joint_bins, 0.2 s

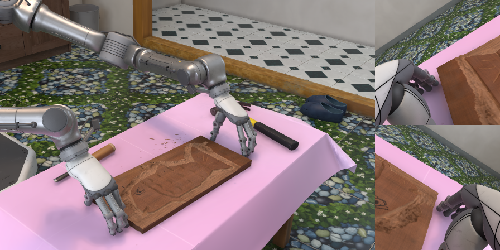R joints 77 23 -70 57 -130 62 -116, 784 18 20, 1 8 -100, 99 -10 0, 104, tips 9 -10 133, 25 112 135, 7 113 135, -11 113 131. L joints 50 45 -28 58 55 -58 11, 824 463 20, 1 -9 -100, -100 -1 -1, 104, tips 9 10 133, 25 -113 135, 7 -113 136, -12 -114 131. Torso joints 301. Camera 1447 -535 704, -54 70 -47, 78 63 3

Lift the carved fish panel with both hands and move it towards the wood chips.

129 123 128 123 127 128 128 255 128 128 128 128 128 128 128 128 128 128 128 128 125 127 128 135 124 126 135 255 128 128 128 128 128 128 128 128 128 128 128 128 128
